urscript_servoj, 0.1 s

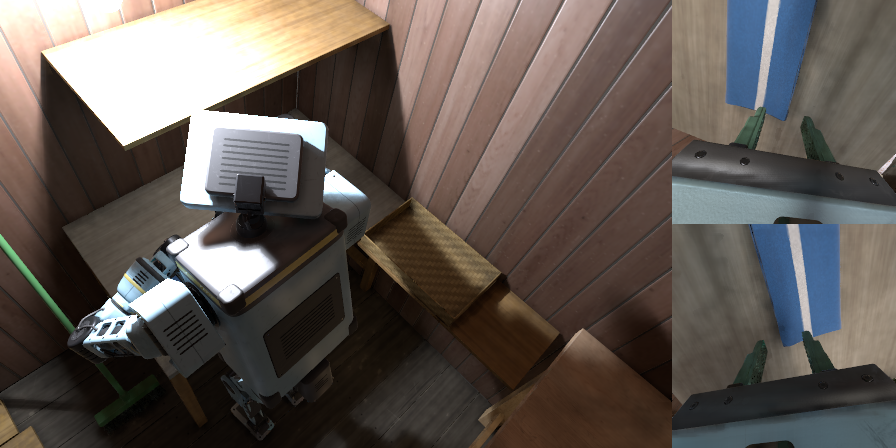R joints 104 25 -119 127 57 -70 20, 334 -89 85, 20 2 -98, 98 2 20, 50. L joints 57 30 -72 128 39 -105 -7, 329 98 84, 20 1 -98, -98 -2 -20, 50. Torso joints 481. Base. Camera -436 361 1446, 34 -47 -81, -70 -70 11
servoj([1.8143, 0.4350, -2.0813, 2.2141, 0.9980, -1.2292, 0.3413]) # right
rq_move(140) # right
servoj([0.9975, 0.5224, -1.2545, 2.2323, 0.6745, -1.8391, -0.1181]) # left
rq_move(140) # left
set_torso([0.481])
set_base([0.000, 0.000, 0.0000])

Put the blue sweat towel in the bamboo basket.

servoj([1.8022, 0.4327, -2.0875, 2.1999, 0.9858, -1.2222, 0.3377]) # right
servoj([0.9918, 0.5263, -1.2595, 2.2170, 0.6644, -1.8203, -0.1279]) # left
